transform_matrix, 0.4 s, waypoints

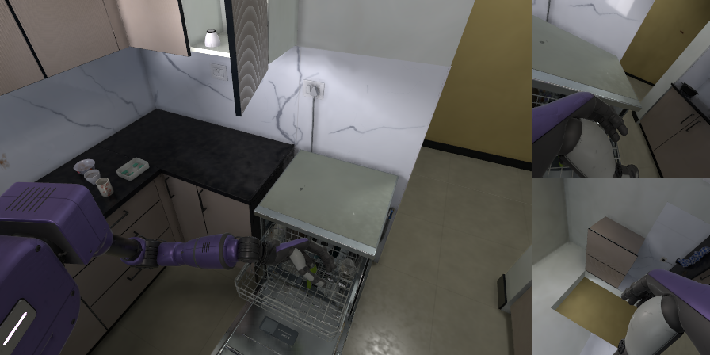R 651 -106 1443, 12 98 17, 99 -13 2, 168, tips 26 -19 216, 37 182 218, 7 183 219, -22 184 213, -49 181 180. L 840 558 852, 78 -44 -45, -41 -90 17, 69, tips 26 -35 218, 41 -130 219, 11 -129 219, -17 -70 116, -37 -69 104. Camera 680 -138 1949, -8 76 -65, 100 8 -2
right matrix: -0.038 0.992 0.124 0.651 -0.170 -0.129 0.977 -0.106 0.985 0.016 0.173 1.443; gripper: 0.168; thumb: 0.026 -0.019 0.216; index: 0.037 0.182 0.218; middle: 0.007 0.183 0.219; ring: -0.022 0.184 0.213; little: -0.049 0.181 0.180
left matrix: 0.480 -0.406 0.778 0.840 -0.049 -0.898 -0.438 0.558 0.876 0.172 -0.451 0.852; gripper: 0.069; thumb: 0.026 -0.035 0.218; index: 0.041 -0.130 0.219; middle: 0.011 -0.129 0.219; ring: -0.017 -0.070 0.116; little: -0.037 -0.069 0.104

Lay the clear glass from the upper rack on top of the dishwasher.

right matrix: -0.039 0.992 0.124 0.652 -0.170 -0.129 0.977 -0.106 0.985 0.017 0.174 1.443; thumb: 0.026 -0.018 0.216
left matrix: 0.490 -0.211 0.846 0.803 -0.126 -0.977 -0.171 0.653 0.863 -0.023 -0.505 0.718; middle: 0.011 -0.130 0.219; little: -0.037 -0.069 0.105
